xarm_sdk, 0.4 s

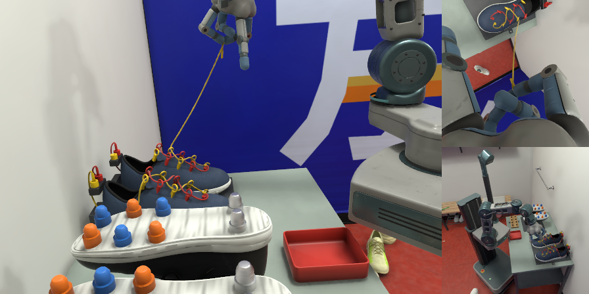R 574 102 370, 44 7 -90, 87 -28 40, 84, tips 0 -126 136, 8 0 129, 0 -23 98, -6 0 129. Base. Camera -122 708 433, 72 -60 -34, -66 -75 -7
arm.set_servo_cartesian([573.8, 102.2, 370.5, 155.7, -10.3, 77.1])
arm.set_gripper_position(444)
arm.move_thumb(0.0, -126.2, 135.9)
arm.move_index(8.2, 0.0, 129.5)
arm.move_middle(0.0, -23.5, 98.2)
arm.move_ring(-6.2, 0.0, 129.0)
base.move(0.0, 0.0, 0.0)

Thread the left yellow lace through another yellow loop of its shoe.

arm.set_servo_cartesian([579.5, 92.1, 374.1, 156.4, -10.0, 77.0])
arm.set_gripper_position(443)
arm.move_thumb(0.0, -126.3, 135.8)
arm.move_index(1.1, 0.0, 123.8)
arm.move_middle(0.0, -23.4, 98.9)
arm.move_ring(1.1, 0.0, 122.7)
